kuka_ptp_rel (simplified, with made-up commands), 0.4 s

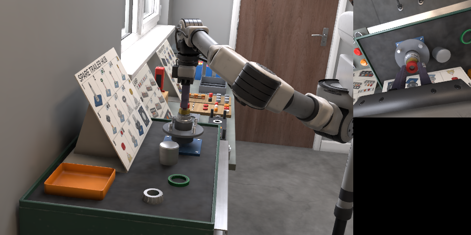R joints -46 111 74 105 65 99 116, 678 -88 152, 0 -1 -100, 0 100 -1, 29. Torso joints 646. Base. Camera 582 1266 567, 8 -94 -33, -99 -11 7

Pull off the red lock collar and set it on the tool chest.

PTP_REL {A1 -3.91, A2 -0.39, A3 -1.97, A4 -0.89, A5 -0.17, A6 2.26, A7 3.96}
GRIP(0.3)
